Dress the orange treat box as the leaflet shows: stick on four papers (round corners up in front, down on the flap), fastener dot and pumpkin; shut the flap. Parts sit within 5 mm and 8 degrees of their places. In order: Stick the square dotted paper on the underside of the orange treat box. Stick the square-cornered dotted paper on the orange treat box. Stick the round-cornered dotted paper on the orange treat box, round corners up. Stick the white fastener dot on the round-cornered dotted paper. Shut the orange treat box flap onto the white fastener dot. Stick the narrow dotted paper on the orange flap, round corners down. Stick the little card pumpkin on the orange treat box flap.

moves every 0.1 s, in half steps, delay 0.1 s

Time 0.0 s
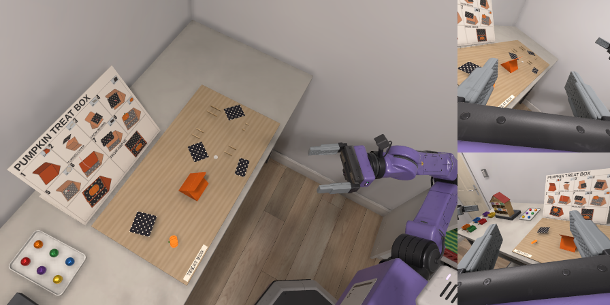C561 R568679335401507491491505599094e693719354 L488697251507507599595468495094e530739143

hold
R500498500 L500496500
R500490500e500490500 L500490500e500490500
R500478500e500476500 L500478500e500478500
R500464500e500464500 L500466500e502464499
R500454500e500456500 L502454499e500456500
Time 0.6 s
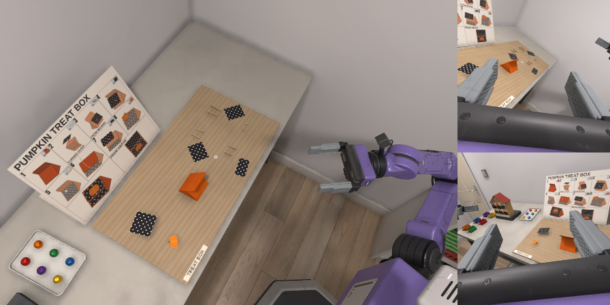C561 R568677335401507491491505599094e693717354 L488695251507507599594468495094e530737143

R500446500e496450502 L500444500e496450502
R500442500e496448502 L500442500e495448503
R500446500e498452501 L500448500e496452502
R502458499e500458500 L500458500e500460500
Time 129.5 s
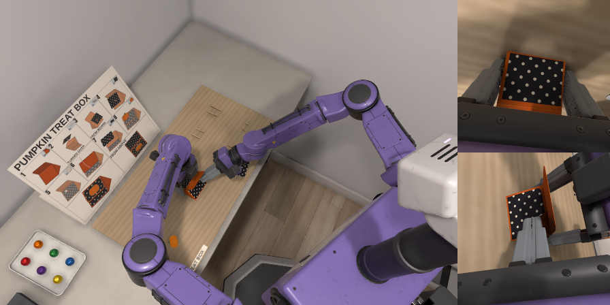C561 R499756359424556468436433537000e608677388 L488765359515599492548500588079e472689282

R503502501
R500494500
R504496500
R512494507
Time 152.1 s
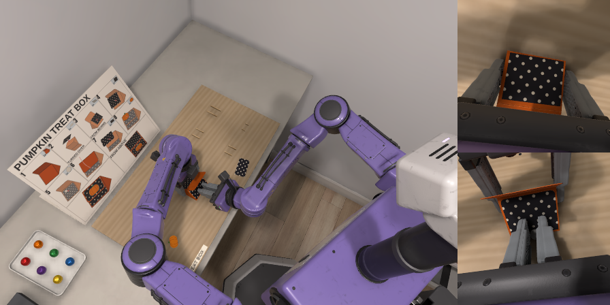C561 R500762352429559539548500587014e589683379 L488764358515599492548500588079e472689282

R500474500497500495500 L502492499497500495500
R502476499495500489500 L505490497495500489500
R503474496491500482500 L509488496489500483500
R502470499489500477500 L513486494487500478500
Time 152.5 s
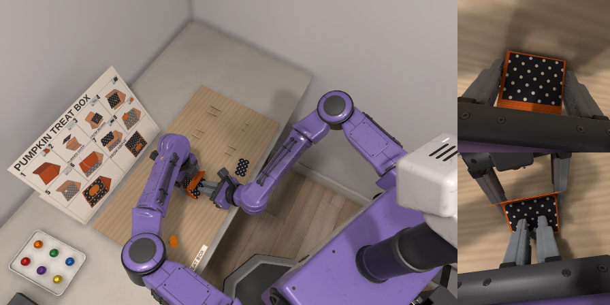C561 R500757352432563537548500588014e590679380 L489763358519598490548500588079e472689282

R502466499485500474500 L514484493485500474500
R500466500483500470500 L514484493483500470500
R500468500482500469500 L516486492482500469500
R498470501482500467500 L515488490482500469500
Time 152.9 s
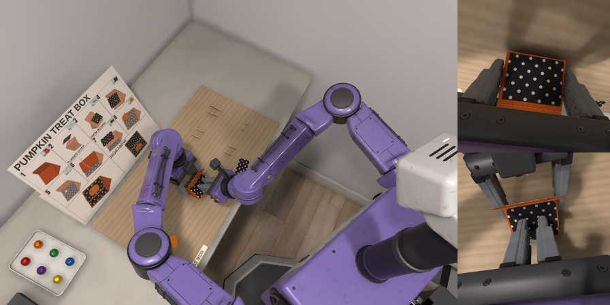C561 R500751352444577531549500587014e591672381 L492760357536591480548500588079e474689286

R498474501482500467500 L517490489482500469500
R496476502482500469500 L517490489482500469500
R496482502483500470500 L518490491483500470500
R496486502484500472500 L516490492484500472500
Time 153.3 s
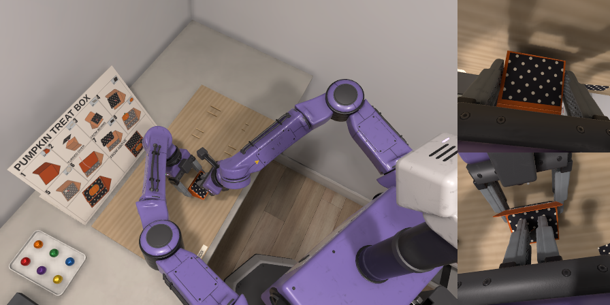C561 R500746352462590522548499587014e589667380 L495758355554579470548500588079e480692291

R498490501486500476500 L513494494487500478500
R498492501489500483500 L510494493489500483500
R500496500493502490500 L507496496493500490500
hold
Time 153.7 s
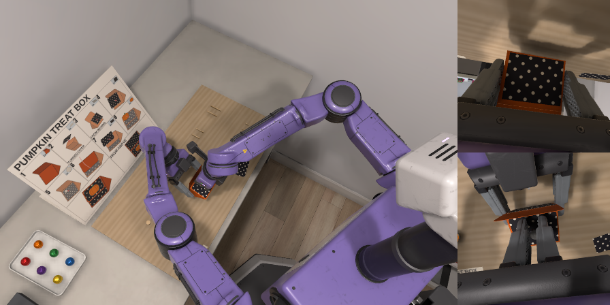C561 R499744353475596514548500588014e586666378 L497757354564568465548501588079e487695296

hold
hold
R496504502507498510493
R497508504511498519493
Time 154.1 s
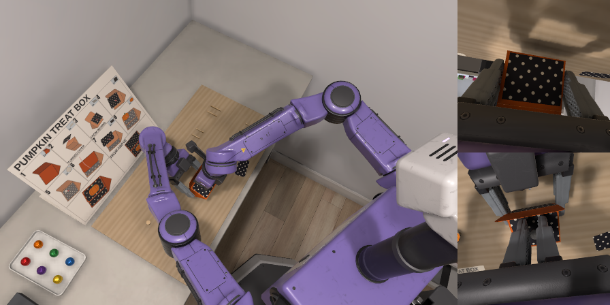C561 R499744353476596513549500587014e586666377 L497757353565567464548501588079e489695298

R496510502514498524493
R498508501511500523500 L500500500
R498508501510500520500
R498506501506500513500
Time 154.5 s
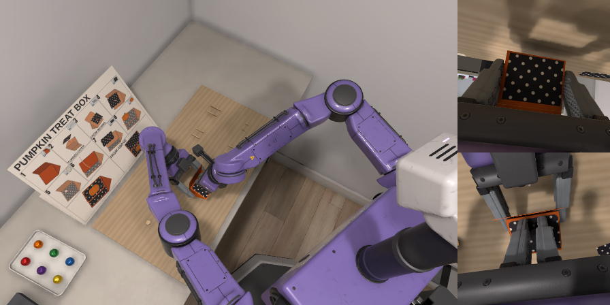C561 R498746353462590521548500588013e588667379 L497757353565567464548501588079e489695298

R498506501504500507500
R498506501
hold
R500502500500500500511
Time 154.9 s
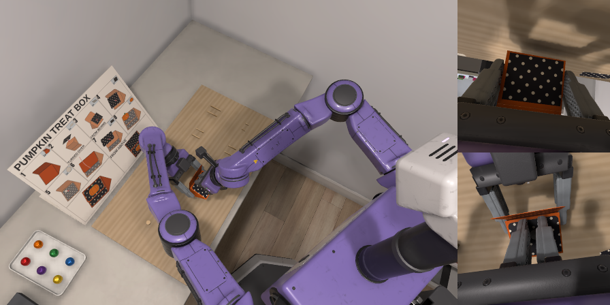C561 R498747353458588523548500588013e589668380 L497757353565567464548501588079e489695298

hold
hold
hold
hold
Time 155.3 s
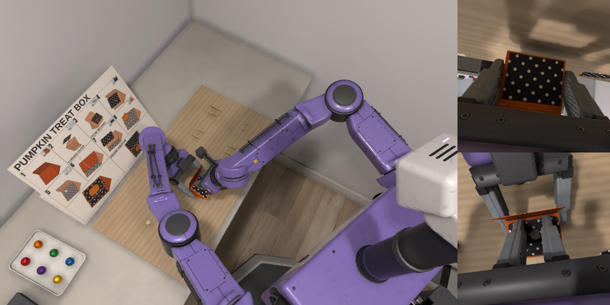C561 R498747353458588523548500588024e589668380 L497757353565567464548501588079e489695298

hold
R502498499
R502496499499500498500
R504494498498500496500
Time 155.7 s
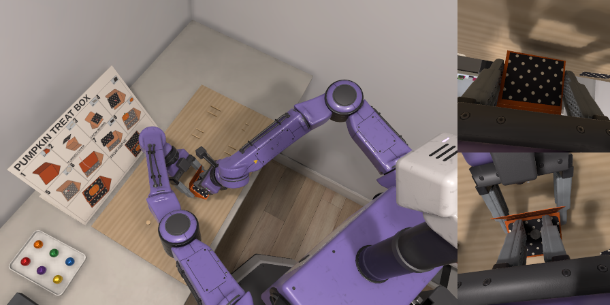C561 R498747353458588523548500588024e589668380 L497757353565567464548501588079e489695298

R505494497496500491500
R509494496493500486500
hold
R503498496
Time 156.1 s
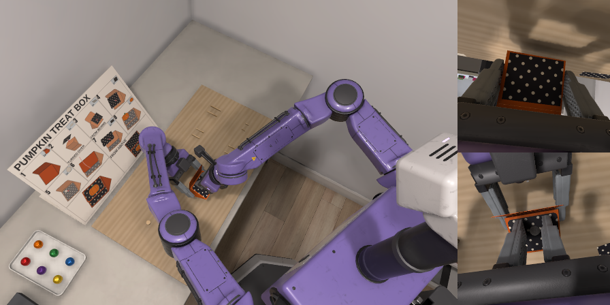C561 R499746353464591520548500588024e589667379 L497757353565567464548501588079e489695298

R499498498499500498500
hold
hold
R504502500497500495476
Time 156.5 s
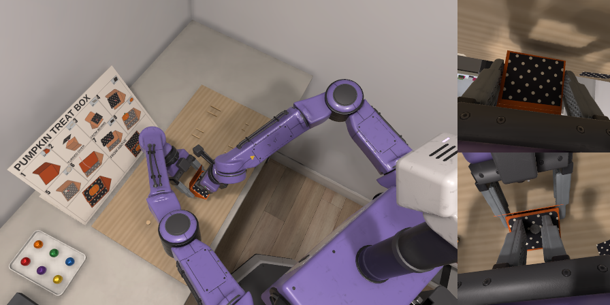C561 R499746352465592519548500588024e588666379 L497757353565567464548501588079e489695298

R508502498495500489500
R507504496492500488500
R505504496493500490500
R502506499
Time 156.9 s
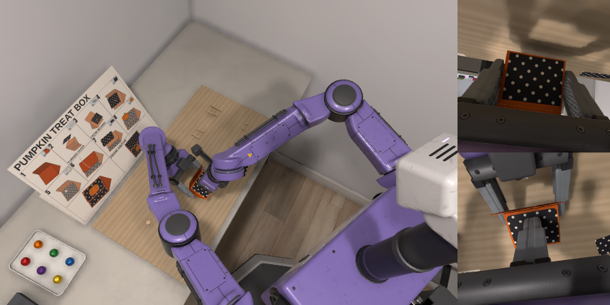C561 R500746352471594516548500588000e588667379 L497757353565567464548501588079e489695298

R500508500
R501508502
R498508501
R498506501
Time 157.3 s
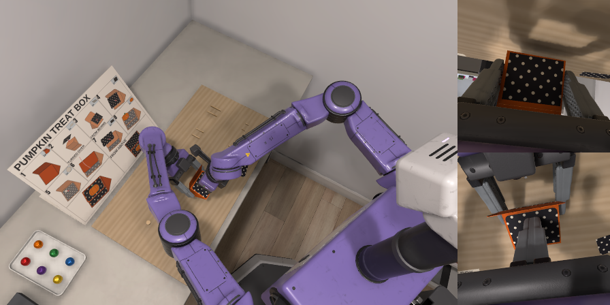C561 R501747352472595515548500588000e587667378 L497757353565567464548501588079e489695298

R498506501
R498506501
R498508501
hold
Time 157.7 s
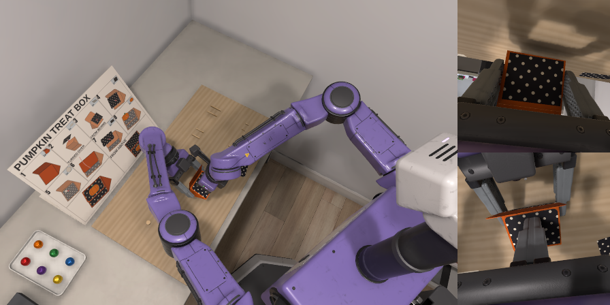C561 R500748352472595515548501588000e587668378 L497757353565567464548501588079e489695298

hold
hold
R498506501
R498508501
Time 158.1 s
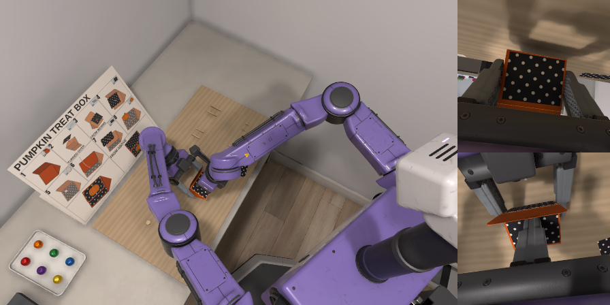C561 R500749352472595515548501588000e587668378 L497757353565567464548501588079e489695298

R498508501
hold
R503500501
R504492498
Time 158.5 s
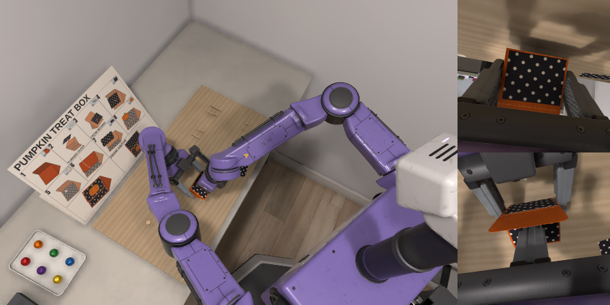C561 R500749352472595515548501588000e587669378 L497757353565567464548501588079e489695298

R507480496
R508472494500500500540
R509472496503500505540 L497502499502500504500
R506478495507500510540 L494504501506500508500
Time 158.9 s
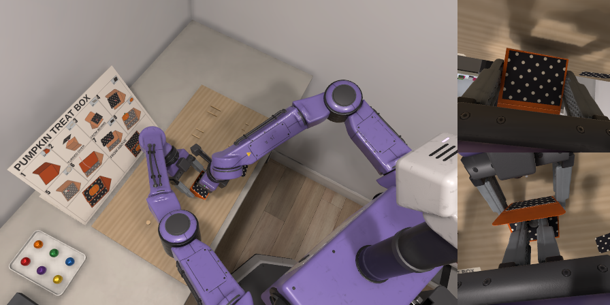C561 R501745352472595515548501588030e588667379 L497757354565567464548501588079e489695298

R507484496511500517540 L491506504510500515500
R506490495513500522539 L487506506512500521500
R506494495516500528500 L486506509515500526500e459488466
R508498494518502531500 L485506510517500530500
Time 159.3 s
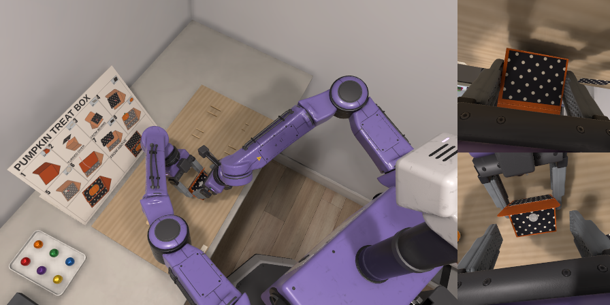C561 R502743351461589522548500588094e591664380 L495758354557576468548501588079e484693294

R508506494518500533500 L485508510520500532500
R506512495518500533500 L482508509520500532500
R505522496518500533500 L482512509520500532500
R503530496518500531500 L484514508518500531500
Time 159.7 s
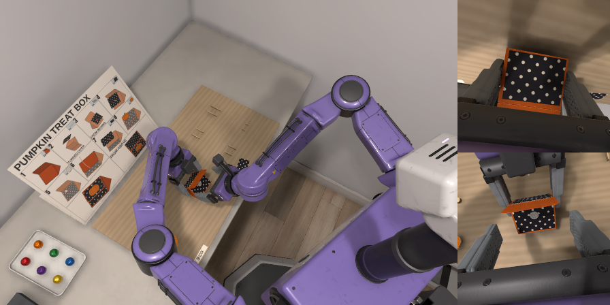C561 R504744350443576532549500587094e593665381 L492760356540589478548500588079e476690287

R502534499517500530500 L485516510517500530500
R500534500516500528500e480530492 L486516509515500526500
R500530500513500522500e479526488 L489518505512500521500e490500485
R499524498511500517500 L493514504511500517500e493504490
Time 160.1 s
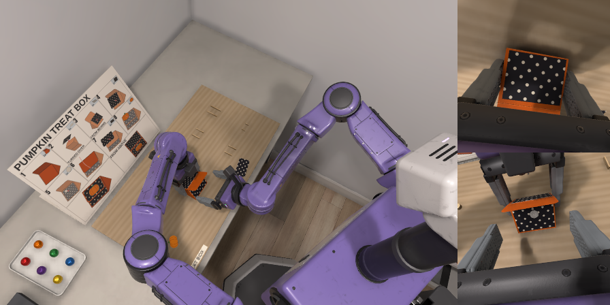C561 R504750350430560539549500587094e590670380 L489763358522597488548500588079e473688284

R499516498507500510500 L496510502506500513500
R500508500504500507500
R501504502 L500506500500500504500
R501504502
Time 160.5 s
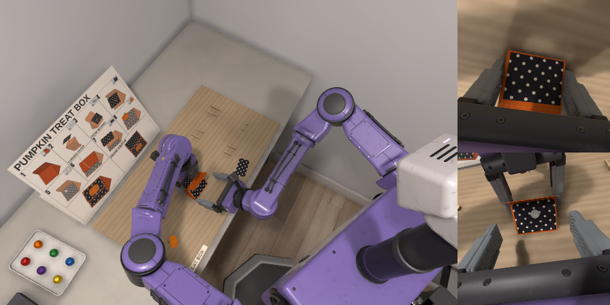C561 R504753350426553541549500587094e588673379 L489764358516598492548499588077e472688282

hold
hold
hold
L499506498499500503517
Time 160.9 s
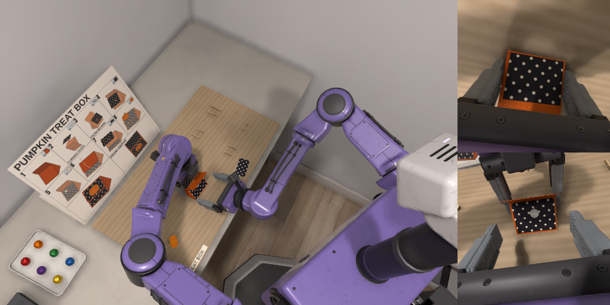C561 R504753350426553541549500587094e588674379 L488764358516598492548499588077e472688282

hold
hold
hold
L500490500500500500500
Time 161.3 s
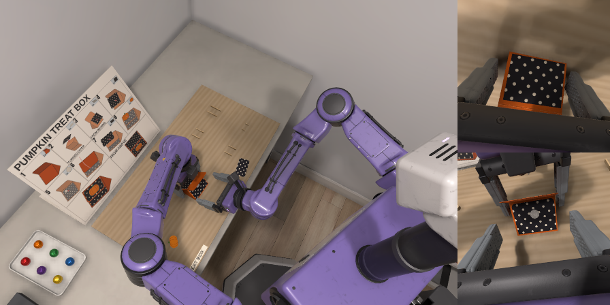C561 R504753350426553541549500587094e588674379 L488765358515599492548500588094e472688282

L498476501
L494456505
L490438507
R493504504499500498500 L487422506e493466499
